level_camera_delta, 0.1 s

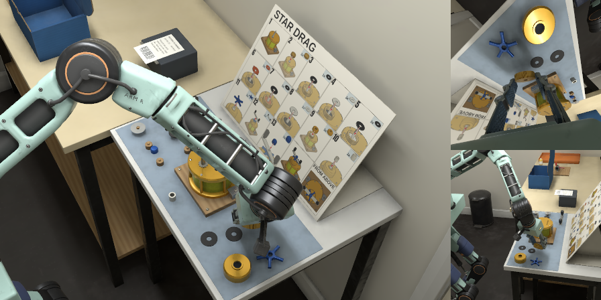R 69 1014 686, -8 89 45, -98 0 -19, 48. Base. Camera 1857, 1 76 65, 100 -1 0

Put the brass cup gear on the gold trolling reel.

R506500508475500495493 B500500500
